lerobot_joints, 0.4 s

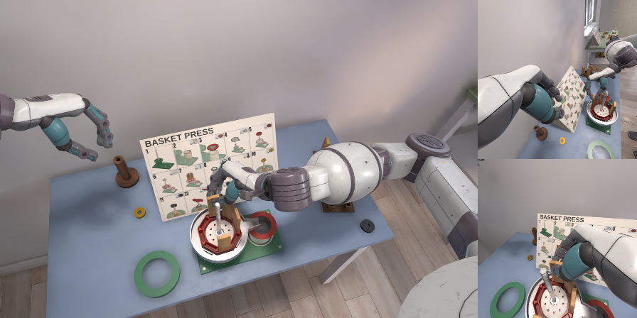R joints 88 36 -70 131 31 -81 108, 620 81 240, 10 56 -82, 98 -18 0, 5, tips 22 44 153, 29 69 154, 6 70 154. L joints 127 58 -84 81 131 -80 -28, 737 294 463, -26 -24 -94, -50 86 -8, 16, tips 22 -40 153, 30 -76 155, 6 -76 154. Torso joints 442. Base. Camera 248 231 1018, 48 -28 -83, -48 -88 3
{"right_j1.pos": 88.0, "right_j2.pos": 36.0, "right_j3.pos": -70.3, "right_j4.pos": 130.8, "right_j5.pos": 30.8, "right_j6.pos": -80.6, "right_j7.pos": 107.9, "right_grip.pos": 4, "right_thumb_x.pos": 21.5, "right_thumb_y.pos": 44.3, "right_thumb_z.pos": 152.8, "right_index_x.pos": 29.4, "right_index_y.pos": 69.4, "right_index_z.pos": 153.9, "right_middle_x.pos": 5.5, "right_middle_y.pos": 69.7, "right_middle_z.pos": 153.8, "left_j1.pos": 126.6, "left_j2.pos": 57.9, "left_j3.pos": -83.5, "left_j4.pos": 81.4, "left_j5.pos": 131.1, "left_j6.pos": -79.5, "left_j7.pos": -27.6, "left_grip.pos": 14, "left_thumb_x.pos": 21.7, "left_thumb_y.pos": -39.8, "left_thumb_z.pos": 153.3, "left_index_x.pos": 30.2, "left_index_y.pos": -76.4, "left_index_z.pos": 154.5, "left_middle_x.pos": 6.2, "left_middle_y.pos": -76.4, "left_middle_z.pos": 154.3, "t1.pos": 441.9, "forward.pos": 0.0, "left.pos": 0.0, "turn_left.pos": 0.0}

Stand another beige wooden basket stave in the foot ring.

{"right_j1.pos": 86.8, "right_j2.pos": 36.2, "right_j3.pos": -70.8, "right_j4.pos": 130.6, "right_j5.pos": 29.5, "right_j6.pos": -79.9, "right_j7.pos": 107.9, "right_grip.pos": 0, "right_thumb_x.pos": 22.9, "right_thumb_y.pos": 59.6, "right_thumb_z.pos": 148.1, "right_index_x.pos": 29.8, "right_index_y.pos": 60.0, "right_index_z.pos": 150.6, "right_middle_x.pos": 5.9, "right_middle_y.pos": 64.1, "right_middle_z.pos": 151.3, "left_j1.pos": 126.6, "left_j2.pos": 57.9, "left_j3.pos": -83.5, "left_j4.pos": 81.5, "left_j5.pos": 131.1, "left_j6.pos": -79.5, "left_j7.pos": -27.6, "left_grip.pos": 14, "left_thumb_x.pos": 21.8, "left_thumb_y.pos": -39.6, "left_thumb_z.pos": 153.4, "left_index_x.pos": 30.2, "left_index_y.pos": -77.2, "left_index_z.pos": 154.6, "left_middle_x.pos": 6.3, "left_middle_y.pos": -76.8, "left_middle_z.pos": 154.3, "t1.pos": 441.9, "forward.pos": -0.1, "left.pos": 0.0, "turn_left.pos": 0.0}
